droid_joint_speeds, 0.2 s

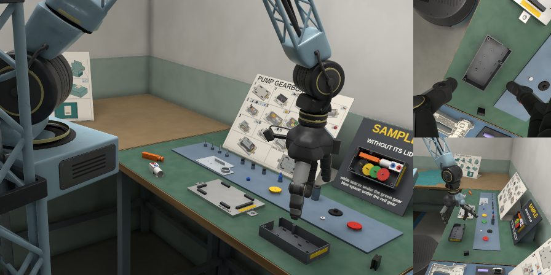R joints 53 32 8 118 -9 30 -49, 453 -413 127, 0 0 -100, 98 19 0, 91, tips 0 -58 176, 30 124 158, 0 56 178, -30 124 158. Torso joints 538. Camera -465 -759 579, 79 53 -32, 57 -82 5

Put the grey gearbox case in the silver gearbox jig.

[-0.22, 0.10, -0.20, 0.01, 0.17, -0.13, 0.60, 0.39, 0.000, 0.000, 0.000, 0.000, 0.000, 0.000, 0.000, 0.000, 0.000, 0.000, 0.000, 0.000, 0.000]
